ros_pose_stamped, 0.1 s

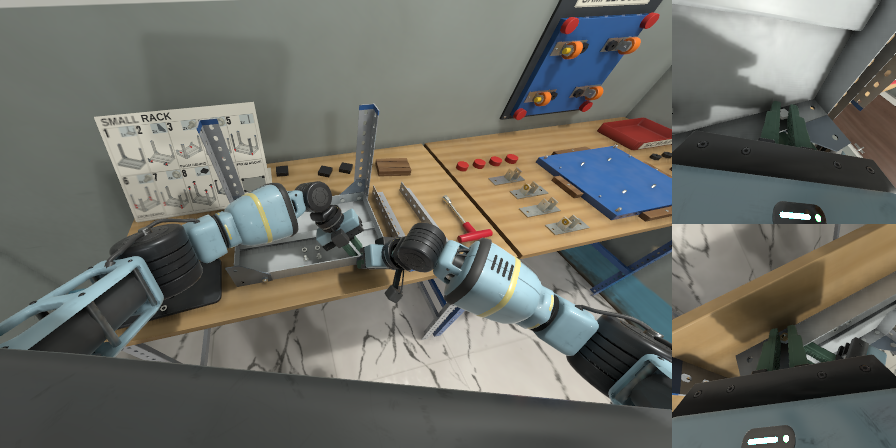R 493 -41 23, 31 44 -84, -27 89 36, 12. L 523 -26 23, -17 -58 -80, 24 -81 54, 12. Base. Head 5 49. Camera 142 6 575, 66 5 -75, 8 -100 0
right_pose: {position: {x: 0.4928, y: -0.0406, z: 0.0234}, orientation: {x: -0.103, y: 0.954, z: 0.210, w: 0.188}}
right_gripper: {position: 0.0120}
left_pose: {position: {x: 0.5229, y: -0.0261, z: 0.0227}, orientation: {x: 0.944, y: 0.090, z: -0.117, w: 0.296}}
left_gripper: {position: 0.0118}
base: {forward: 0.0000, left: 0.0000, turn_left: 0.000}
head: {pan: 0.081, tilt: 0.850}

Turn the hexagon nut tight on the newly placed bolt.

right_pose: {position: {x: 0.4921, y: -0.0409, z: 0.0228}, orientation: {x: -0.083, y: 0.942, z: 0.271, w: 0.177}}
right_gripper: {position: 0.0000}
left_pose: {position: {x: 0.5194, y: -0.0284, z: 0.0218}, orientation: {x: 0.943, y: 0.087, z: -0.120, w: 0.296}}
left_gripper: {position: 0.0024}
base: {forward: 0.0000, left: 0.0002, turn_left: 0.000}
head: {pan: 0.082, tilt: 0.850}
